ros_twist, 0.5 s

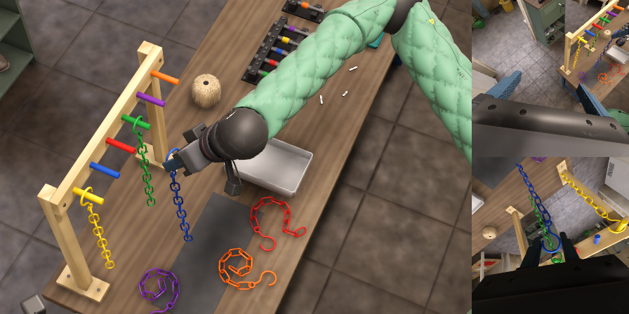R 765 -174 405, 62 -3 -78, 36 90 25, 37. L 796 266 621, 56 -47 -68, -80 -51 -31, 110. Camera 417 520 1665, 17 -50 -85, -95 -32 0

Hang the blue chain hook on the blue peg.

right_twist: {linear: {x: 0.059, y: 0.144, z: 0.023}, angular: {x: -0.45, y: -0.24, z: 0.37}}
right_gripper: {position: 0.027}
left_twist: {linear: {x: 0.000, y: 0.003, z: -0.001}, angular: {x: 0.00, y: 0.00, z: 0.00}}
left_gripper: {position: 0.110}
